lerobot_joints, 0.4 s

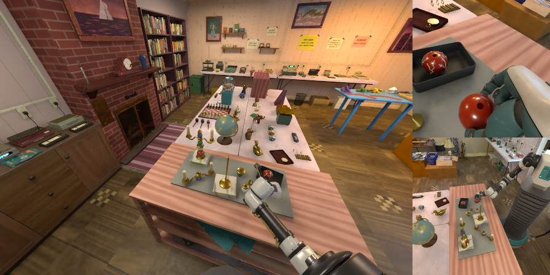R joints -8 30 97 -14 -82 121, 370 -517 873, 39 -11 -91, -26 -96 0, 33, tips 14 14 124, 15 79 125, 6 45 62, -10 43 56, -22 42 51. Torso joints 436. Base. Camera 73 -39 1556, 75 -31 -58, -38 -93 0
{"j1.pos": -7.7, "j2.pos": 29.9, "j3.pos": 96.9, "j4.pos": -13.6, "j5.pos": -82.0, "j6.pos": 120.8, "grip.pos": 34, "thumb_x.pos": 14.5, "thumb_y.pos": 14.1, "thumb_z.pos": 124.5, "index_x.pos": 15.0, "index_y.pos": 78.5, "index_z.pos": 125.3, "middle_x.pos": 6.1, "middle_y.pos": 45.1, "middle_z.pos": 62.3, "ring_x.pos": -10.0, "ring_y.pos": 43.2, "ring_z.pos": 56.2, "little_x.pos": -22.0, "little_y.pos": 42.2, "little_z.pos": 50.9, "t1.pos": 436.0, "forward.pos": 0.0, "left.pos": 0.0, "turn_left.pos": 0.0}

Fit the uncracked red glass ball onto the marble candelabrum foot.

{"j1.pos": -10.2, "j2.pos": 36.8, "j3.pos": 109.1, "j4.pos": -4.7, "j5.pos": -81.0, "j6.pos": 109.0, "grip.pos": 18, "thumb_x.pos": 16.0, "thumb_y.pos": 32.4, "thumb_z.pos": 122.0, "index_x.pos": 16.9, "index_y.pos": 60.2, "index_z.pos": 122.3, "middle_x.pos": 6.1, "middle_y.pos": 45.1, "middle_z.pos": 62.2, "ring_x.pos": -10.1, "ring_y.pos": 43.4, "ring_z.pos": 56.2, "little_x.pos": -21.6, "little_y.pos": 42.2, "little_z.pos": 50.8, "t1.pos": 436.1, "forward.pos": -0.1, "left.pos": 0.0, "turn_left.pos": 0.0}
